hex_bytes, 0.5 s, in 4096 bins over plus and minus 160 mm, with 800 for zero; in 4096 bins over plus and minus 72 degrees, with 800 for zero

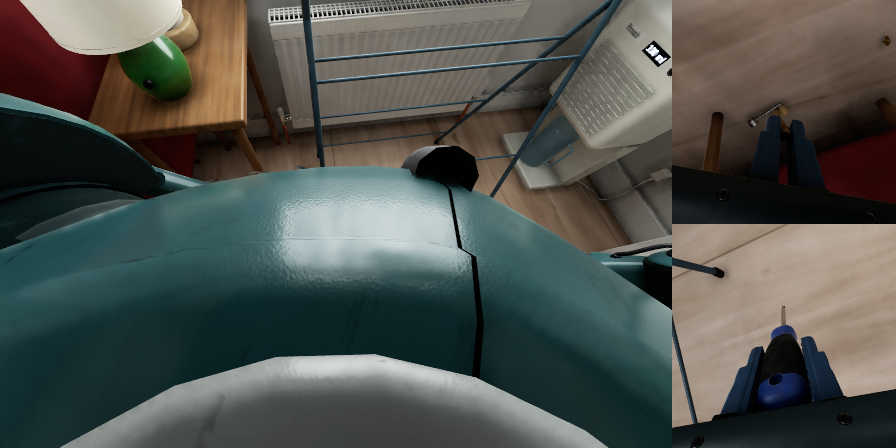R 388 712 148, 44 88 17, 6 16 -99, 32. L -325 688 226, -36 92 -11, -36 -25 -90, 9. Base. Head 18 69. Camera 918, 0 93 36, 100 0 0

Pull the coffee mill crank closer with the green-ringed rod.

800800800800800800FFF83A6D27B07ED83A5F8FFF800800800800800
